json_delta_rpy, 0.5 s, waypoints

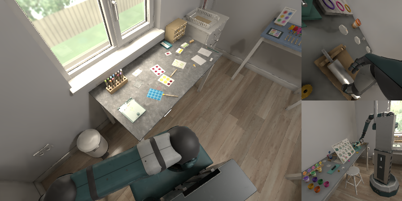R 116 616 904, 30 -7 -95, -33 93 -17, 44, tips 15 18 124, 24 77 126, 7 76 125. Base. Head -28 58. Camera 1 141 1865, 47 -25 -85, -47 -88 0

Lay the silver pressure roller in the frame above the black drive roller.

{"arm": {"position": {"x": 1.9, "y": -2.9, "z": -20.0}, "rotation": {"roll": 0.1, "pitch": 0.0, "yaw": 0.0}, "thumb": {"thumb_x": 0.1, "thumb_y": -0.2, "thumb_z": 0.0}, "middle": {"middle_x": 0.0, "middle_y": 0.1, "middle_z": 0.0}}}
